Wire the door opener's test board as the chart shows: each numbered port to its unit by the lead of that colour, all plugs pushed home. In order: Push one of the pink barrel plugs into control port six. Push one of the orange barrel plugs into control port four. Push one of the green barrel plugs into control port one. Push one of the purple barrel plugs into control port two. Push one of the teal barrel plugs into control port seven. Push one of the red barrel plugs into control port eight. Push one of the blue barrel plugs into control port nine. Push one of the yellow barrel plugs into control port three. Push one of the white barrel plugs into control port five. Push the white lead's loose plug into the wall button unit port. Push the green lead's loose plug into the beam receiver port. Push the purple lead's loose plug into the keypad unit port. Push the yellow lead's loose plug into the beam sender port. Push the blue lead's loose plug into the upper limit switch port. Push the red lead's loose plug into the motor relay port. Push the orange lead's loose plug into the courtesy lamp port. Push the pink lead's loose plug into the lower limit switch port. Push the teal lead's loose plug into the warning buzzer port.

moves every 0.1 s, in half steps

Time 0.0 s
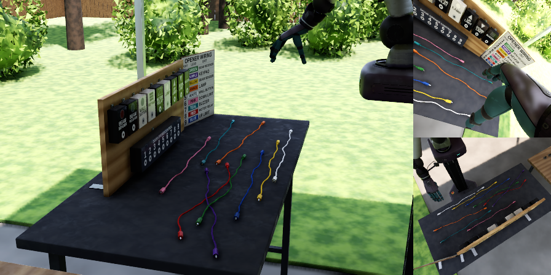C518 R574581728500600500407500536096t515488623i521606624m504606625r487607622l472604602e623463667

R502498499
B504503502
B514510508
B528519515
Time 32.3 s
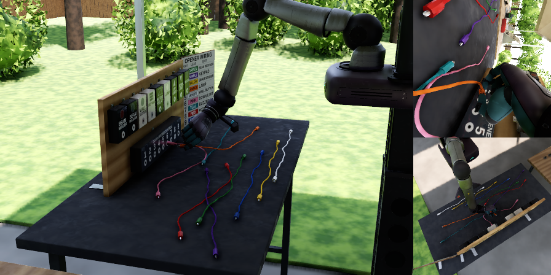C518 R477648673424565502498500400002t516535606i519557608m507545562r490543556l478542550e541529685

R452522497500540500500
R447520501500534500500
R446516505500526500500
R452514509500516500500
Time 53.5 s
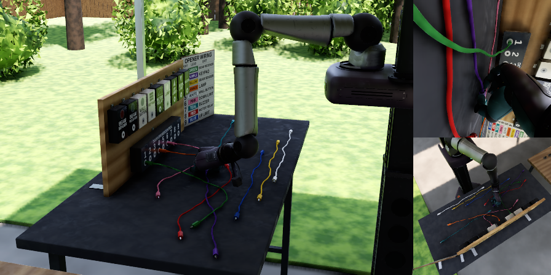C518 R498663654496563577400499496004t517533606i518561608m506543574r490540566l478539559e529542639

Ri501495500
hold
Ri500495500
Ri500495500
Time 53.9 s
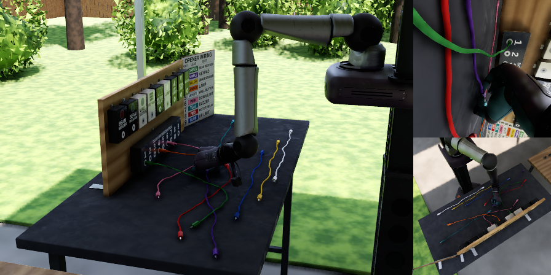C518 R498663654496563577400499496005t517530606i519557608m506543574r490540566l478539559e529542639

hold
Ri500499500
Rt501507498i501494497m500500499r500500499l501500499
Rt501514494i502488493m500500497r500500497l501500497
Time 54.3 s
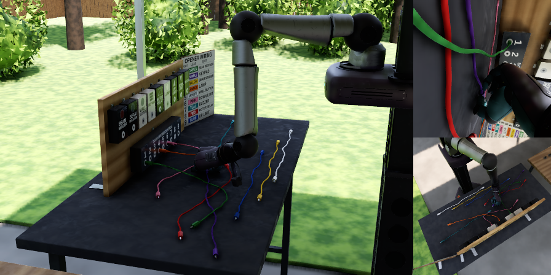C518 R498663654496563577400499496004t518531606i519556608m507543574r490540565l479539559e529542639

Rt502518491i504484489
Rm500500497r500500497l501500497
Rt502517490i502482488m500500497r500500497l501500498
Rm500500497l500500498
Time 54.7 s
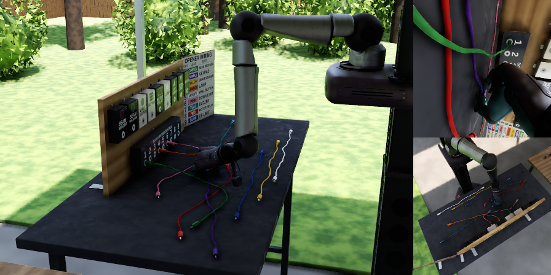C518 R498663654496563577400499496002t517533606i519556608m507543570r491540562l480539555e529542639

Rm500500497r500500497l500500498
hold
Rm500500497r500501497l500501498
hold
R505494502500496500500m500500497r499501498
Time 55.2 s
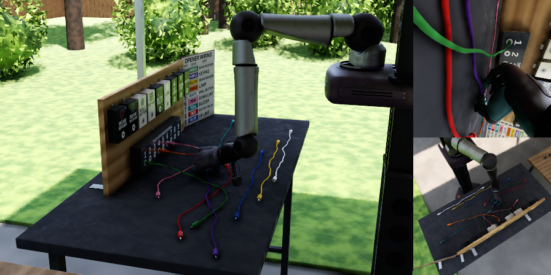C518 R498663654496563577400499495001t517533607i519556608m507543565r491541558l479540553e529542639

R505476502500492500500m500501498r499501499l500501499e501478508
R503460503501484502500
R498448501500478504500t501513492i503484490m500501499r500501499l500501499
R494448500500470504500t500509495i502488493m500501498l500501499
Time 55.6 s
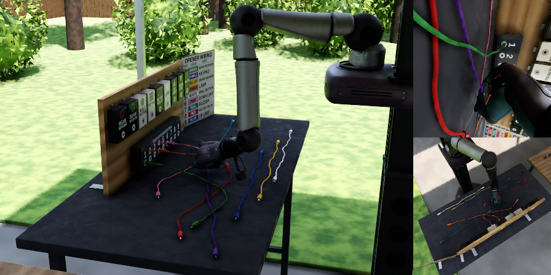C518 R498657654489563577401499487002t518533607i519556609m507544563r490542557l478541552e529537640

R487444499498464507500t500507496i502490494m500501499r500501499
R483446500498458507500r500501499
R478450499496454508500
R477460500496452506500e509462531
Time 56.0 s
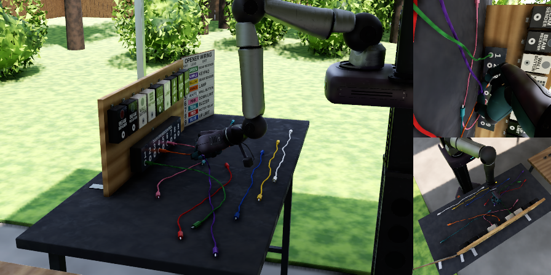C518 R494648653469563571407495464002t518534607i521556609m507545562r490543556l478542551e530528642

R475470501496452506500t501508495i500489493
R472482500494452507500t502510494i501487492
R470492500494452507500t502512493i501486490
R468502499494452507500t502514492i502484489
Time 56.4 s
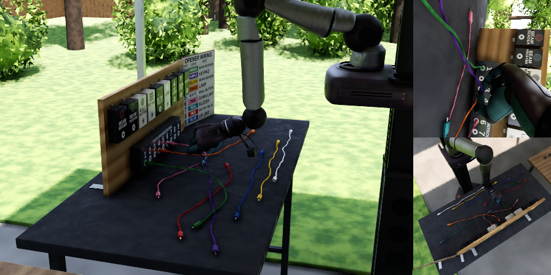C518 R488644653448563557421490439002t518533607i518556609m507545562r490543556l478542551e531524648

R468508499493452505500t501516490i504483488
R466510500493452505500t501518489i504482487
R464510501493452505500
R464510501493452505500
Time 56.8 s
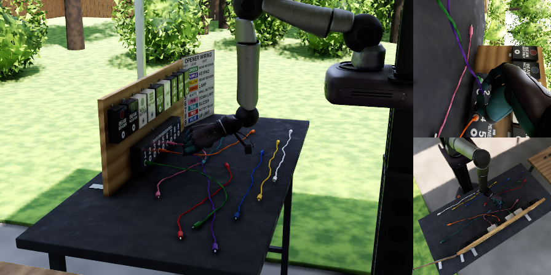C518 R481646652432563538442486420002t519533607i519556609m507545562r490543556l478542551e531527654

R464510501492452503500
R461512504492456503500
R453514507492460503500
R447516511494468500500t501516490i504483488
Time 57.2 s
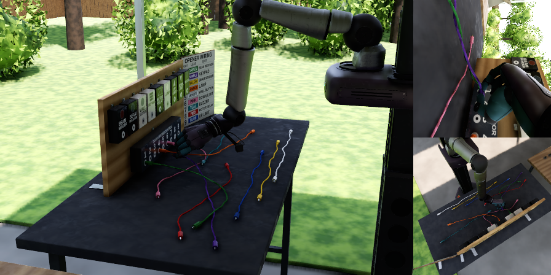C518 R473648651424563516465481408002t519533607i519556609m507545562r490543556l478542551e531532659

R439518514496476500500t500514491i503484489
R438516517498486501500t500509494i503488492r499501499
R442516517498492501500t499507496i502490494
R458512513r500501500
